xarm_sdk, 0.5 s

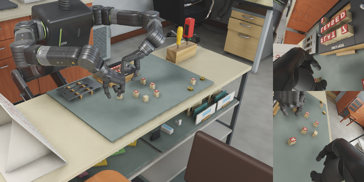R 671 -163 97, -1 1 -100, 35 94 1, 14, tips 15 26 124, 15 68 125, 6 43 74, -10 40 66, -21 39 60. L 574 12 74, 25 -37 -89, 81 58 -1, 14, tips 16 -26 124, 15 -68 125, 7 -43 74, -10 -40 66, -21 -39 60. Base. Camera 1498 -897 793, -59 62 -52, 70 71 4
right.set_servo_cartesian([671.1, -163.4, 97.5, 179.6, -0.7, 159.6])
right.set_gripper_position(128)
right.move_thumb(14.8, 26.2, 123.9)
right.move_index(15.4, 68.0, 125.3)
right.move_middle(6.3, 43.3, 73.7)
right.move_ring(-9.8, 40.4, 66.0)
right.move_little(-21.1, 39.0, 59.7)
left.set_servo_cartesian([573.9, 11.6, 74.1, -179.6, 26.6, 125.8])
left.set_gripper_position(127)
left.move_thumb(15.6, -26.2, 124.0)
left.move_index(15.4, -67.8, 125.5)
left.move_middle(6.5, -43.3, 74.3)
left.move_ring(-9.7, -40.3, 66.0)
left.move_little(-21.0, -39.5, 59.6)
base.move(0.0, 0.0, 0.0)

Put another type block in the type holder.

right.set_servo_cartesian([680.3, -170.3, 97.4, 179.8, -0.2, 162.0])
right.move_thumb(15.0, 26.5, 124.0)
right.move_index(14.5, 67.0, 125.2)
right.move_middle(6.2, 43.5, 73.9)
right.move_ring(-9.9, 40.4, 65.9)
right.move_little(-20.9, 38.9, 59.7)
left.set_servo_cartesian([604.4, -73.0, 62.8, -179.9, 24.2, 125.5])
left.set_gripper_position(130)
left.move_thumb(15.7, -26.0, 124.0)
left.move_index(15.4, -67.4, 125.4)
left.move_middle(6.5, -43.4, 74.5)
left.move_ring(-9.8, -40.3, 66.1)
left.move_little(-20.8, -39.5, 59.6)
